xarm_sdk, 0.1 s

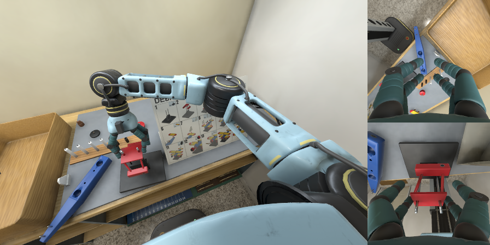R 390 65 171, -39 5 -92, -10 -99 -1, 90, tips 19 -53 131, 19 53 131, -19 39 132, -19 -40 132. L 361 358 288, 0 0 -100, 71 70 0, 19, tips 19 18 131, 19 -18 131, -19 -18 131, -19 18 131. Base. Head -21 50. Camera 125 -25 574, 59 -23 -77, -35 -94 0
right.set_servo_cartesian([390.0, 65.3, 170.9, -179.6, 23.2, -5.8])
right.set_gripper_position(682)
right.move_thumb(19.0, -52.8, 130.6)
right.move_index(18.6, 53.1, 131.2)
right.move_middle(-18.6, 39.1, 132.4)
right.move_ring(-18.6, -39.6, 132.5)
left.set_servo_cartesian([361.1, 358.4, 287.6, -180.0, 0.1, 134.8])
left.set_gripper_position(145)
left.move_thumb(18.6, 17.8, 130.9)
left.move_index(18.6, -17.6, 131.2)
left.move_middle(-18.6, -18.1, 131.2)
left.move_ring(-18.6, 17.7, 131.2)
base.move(0.0, 0.0, 0.0)
head.move(-20.7, 50.4)

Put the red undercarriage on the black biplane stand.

right.set_servo_cartesian([390.9, 65.4, 140.3, -180.1, 23.3, -6.5])
right.set_gripper_position(685)
right.move_thumb(18.9, -52.9, 130.6)
right.move_index(18.6, 53.5, 130.7)
right.move_middle(-18.6, 18.8, 130.1)
right.move_ring(-18.6, -19.2, 130.3)
left.move_thumb(18.6, 17.6, 131.4)
left.move_index(18.6, -17.9, 131.3)
left.move_middle(-18.6, -17.7, 131.7)
left.move_ring(-18.6, 17.8, 131.6)
base.move(-0.1, 0.3, 0.0)
